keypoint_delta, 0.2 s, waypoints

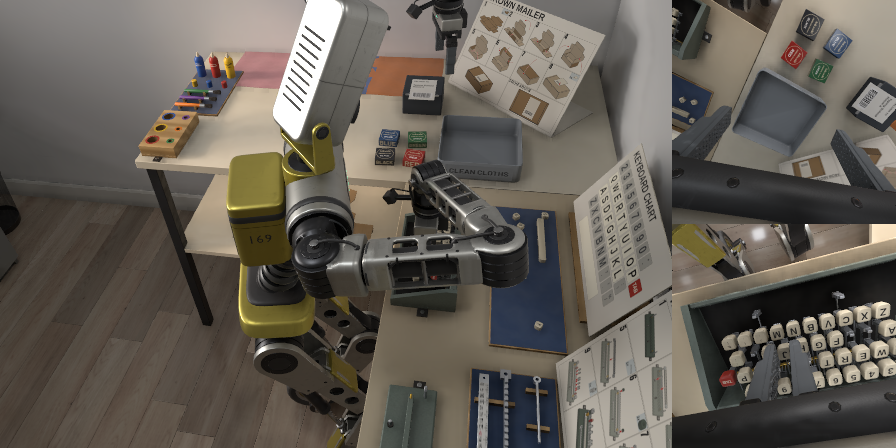R 135 985 939, 0 100 0, 20 0 98, 14. L 215 735 1344, 0 100 0, -7 0 100, 110. Base. Camera 1051, -5 69 72, 100 7 0

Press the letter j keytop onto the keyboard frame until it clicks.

R502505500503500513498500486 L500500500 B500500500
